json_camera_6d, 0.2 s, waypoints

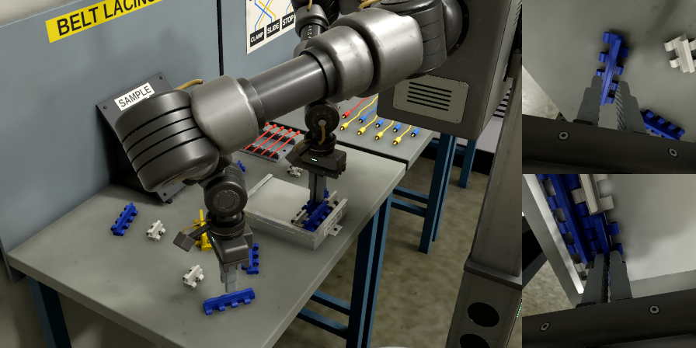R 126 48 1328, 0 84 54, -85 -28 45, 5. L -61 199 1092, 0 84 54, -35 -51 79, 18. Base. Camera 815, 0 -84 -54
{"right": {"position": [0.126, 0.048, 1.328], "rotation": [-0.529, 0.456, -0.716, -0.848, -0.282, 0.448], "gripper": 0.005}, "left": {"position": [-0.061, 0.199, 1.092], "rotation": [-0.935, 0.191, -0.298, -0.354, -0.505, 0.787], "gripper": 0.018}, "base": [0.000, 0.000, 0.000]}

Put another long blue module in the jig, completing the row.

{"right": {"position": [0.127, 0.050, 1.329], "rotation": [-0.529, 0.455, -0.716, -0.849, -0.283, 0.447], "gripper": 0.000}, "left": {"position": [-0.061, 0.199, 1.092], "rotation": [-0.935, 0.191, -0.298, -0.354, -0.505, 0.787], "gripper": 0.018}, "base": [0.000, 0.000, 0.000]}
